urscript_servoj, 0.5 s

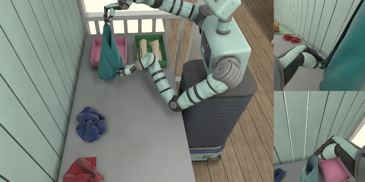R joints 107 36 -49 77 90 -121 143, 626 -43 467, 39 38 -84, 77 -63 7, 0, tips 9 36 104, 16 36 103, 3 41 106. L joints 47 7 -40 98 3 -107 165, 590 6 173, 79 -40 -46, -47 -88 -3, 0, tips 13 -33 106, 18 -42 105, 3 -40 106. Torso joints 238. Base. Camera 483 920 1067, 0 -65 -76, -100 2 -2
servoj([1.8668, 0.6314, -0.8490, 1.3504, 1.5795, -2.1135, 2.5018]) # right
rq_move(255) # right
set_thumb([0.009, 0.036, 0.104]) # right
set_index([0.016, 0.036, 0.103]) # right
set_middle([0.003, 0.041, 0.106]) # right
servoj([0.8165, 0.1159, -0.7034, 1.7155, 0.0572, -1.8722, 2.8723]) # left
rq_move(255) # left
set_thumb([0.013, -0.033, 0.106]) # left
set_index([0.018, -0.042, 0.105]) # left
set_middle([0.003, -0.040, 0.106]) # left
set_torso([0.238])
set_base([0.000, 0.000, 0.0000])

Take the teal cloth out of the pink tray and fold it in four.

servoj([1.7668, 0.7302, -0.7956, 1.5370, 1.5521, -2.0322, 2.3839]) # right
set_thumb([0.014, 0.048, 0.100]) # right
set_index([0.017, 0.031, 0.102]) # right
set_middle([0.004, 0.036, 0.104]) # right
servoj([0.7869, 0.2716, -0.6216, 1.9174, 0.2472, -1.8909, 2.5247]) # left
set_thumb([0.014, -0.050, 0.100]) # left
set_index([0.017, -0.033, 0.102]) # left
set_middle([0.004, -0.035, 0.103]) # left
